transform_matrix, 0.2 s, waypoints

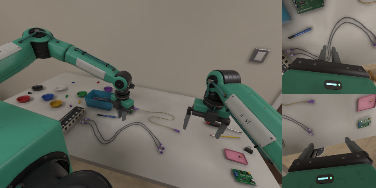R 461 -470 988, 0 0 -100, 0 -100 0, 110. L 515 -113 885, 2 -1 -100, -32 -95 0, 19. Base. Camera 15 -333 1346, 84 22 -50, 31 -95 10
right matrix: 1.000 0.000 -0.002 0.461 0.000 -1.000 0.001 -0.470 -0.002 -0.001 -1.000 0.988; gripper: 0.110
left matrix: 0.946 -0.324 0.015 0.515 -0.324 -0.946 -0.006 -0.113 0.017 0.001 -1.000 0.885; gripper: 0.019
base: 0.000 0.000 0.000

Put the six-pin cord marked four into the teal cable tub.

right matrix: 1.000 -0.001 -0.001 0.461 -0.001 -1.000 0.001 -0.470 -0.001 -0.001 -1.000 0.987
left matrix: 0.946 -0.323 0.014 0.515 -0.323 -0.946 -0.004 -0.114 0.014 0.000 -1.000 0.865; gripper: 0.028
